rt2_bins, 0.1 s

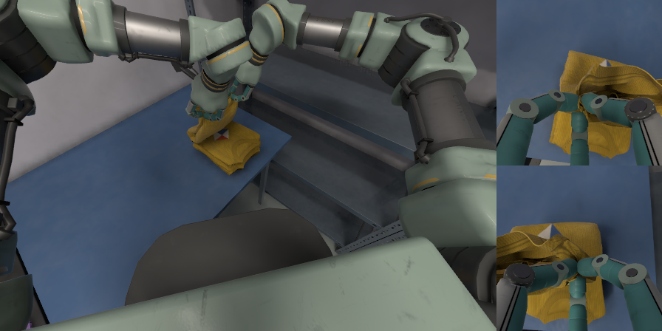R 631 -69 203, 32 40 -86, 15 -91 -37, 2, tips 0 -10 144, 8 2 142, -8 3 143. L 538 25 212, 42 30 -86, 91 -18 38, 2, tips 0 11 143, 8 -3 142, -8 -4 142. Base. Head -12 54. Camera 98 -16 551, 57 -12 -82, -20 -98 0

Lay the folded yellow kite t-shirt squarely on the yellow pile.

0 126 127 126 128 128 128 229 128 128 128 128 128 128 128 128 128 126 127 126 130 128 128 234 128 128 128 128 128 128 128 128 128 128 128 128 128 128
